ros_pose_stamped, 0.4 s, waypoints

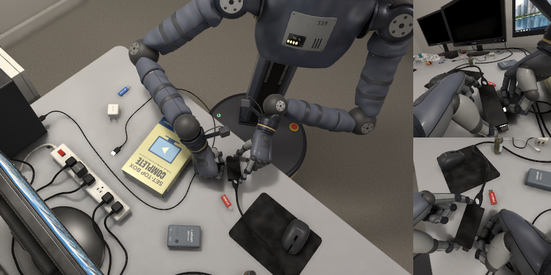R 416 -172 12, -43 45 -79, 90 19 -38, 0, tips 17 34 108, 19 54 108, 7 44 65, -10 42 58, -21 41 53. L 427 -120 35, 38 -44 -81, -92 -21 -32, 63, tips 14 8 123, 14 -94 126, 7 -45 63, -10 -43 56, -22 -42 51. Base. Camera 880 -230 1028, -48 0 -88, -14 99 7
right_pose: {position: {x: 0.4156, y: -0.1720, z: 0.0123}, orientation: {x: -0.634, y: -0.701, z: -0.023, w: 0.326}}
right_gripper: {position: 0.0000}
right_thumb: {thumb_x: 0.0167, thumb_y: 0.0340, thumb_z: 0.1079}
right_index: {index_x: 0.0188, index_y: 0.0542, index_z: 0.1077}
right_middle: {middle_x: 0.0067, middle_y: 0.0438, middle_z: 0.0654}
right_ring: {ring_x: -0.0100, ring_y: 0.0423, ring_z: 0.0579}
right_little: {little_x: -0.0213, little_y: 0.0407, little_z: 0.0527}
left_pose: {position: {x: 0.4275, y: -0.1196, z: 0.0353}, orientation: {x: 0.715, y: -0.628, z: 0.304, w: 0.041}}
left_gripper: {position: 0.0628}
left_thumb: {thumb_x: 0.0138, thumb_y: 0.0084, thumb_z: 0.1234}
left_index: {index_x: 0.0143, index_y: -0.0936, index_z: 0.1259}
left_middle: {middle_x: 0.0066, middle_y: -0.0453, middle_z: 0.0628}
left_ring: {ring_x: -0.0099, ring_y: -0.0428, ring_z: 0.0558}
left_little: {little_x: -0.0220, little_y: -0.0419, little_z: 0.0509}
base: {forward: 0.0000, left: 0.0000, turn_left: 0.000}

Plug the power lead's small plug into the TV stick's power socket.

right_pose: {position: {x: 0.4154, y: -0.1713, z: 0.0126}, orientation: {x: -0.640, y: -0.688, z: -0.011, w: 0.343}}
right_thumb: {thumb_x: 0.0177, thumb_y: 0.0409, thumb_z: 0.1044}
right_index: {index_x: 0.0191, index_y: 0.0502, index_z: 0.1058}
right_middle: {middle_x: 0.0066, middle_y: 0.0443, middle_z: 0.0651}
right_ring: {ring_x: -0.0101, ring_y: 0.0423, ring_z: 0.0583}
right_little: {little_x: -0.0209, little_y: 0.0407, little_z: 0.0529}
left_pose: {position: {x: 0.4276, y: -0.1194, z: 0.0347}, orientation: {x: 0.716, y: -0.627, z: 0.305, w: 0.041}}
left_gripper: {position: 0.0469}
left_thumb: {thumb_x: 0.0161, thumb_y: -0.0241, thumb_z: 0.1254}
left_index: {index_x: 0.0170, index_y: -0.0625, index_z: 0.1251}
left_middle: {middle_x: 0.0066, middle_y: -0.0445, middle_z: 0.0628}
left_ring: {ring_x: -0.0100, ring_y: -0.0430, ring_z: 0.0555}
left_little: {little_x: -0.0216, little_y: -0.0420, little_z: 0.0511}
base: {forward: 0.0000, left: 0.0000, turn_left: 0.001}
